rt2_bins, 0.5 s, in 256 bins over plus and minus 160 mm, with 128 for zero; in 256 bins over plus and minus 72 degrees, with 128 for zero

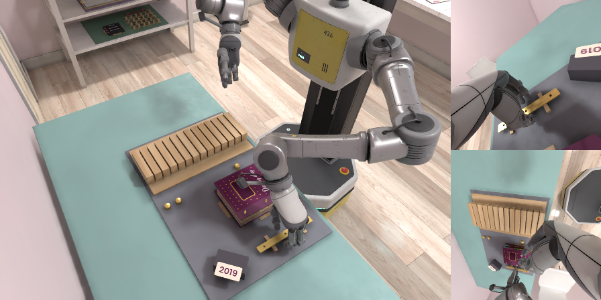R 555 -3 231, 62 76 -18, -11 -14 -98, 0, tips 17 39 134, 17 63 135, 7 47 80, -11 43 71. L 691 398 31, 0 0 -100, -12 -99 0, 32, tips 15 -27 134, 25 -75 135, 7 -75 135, -11 -44 71. Base. Camera 1092 633 853, -43 -51 -75, -77 64 1

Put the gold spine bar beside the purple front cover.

0 128 128 128 128 128 128 255 128 128 128 128 128 128 128 128 128 128 128 128 128 128 121 128 128 128 180 128 126 128 128 129 128 128 130 128 128 128 128 128 128 128
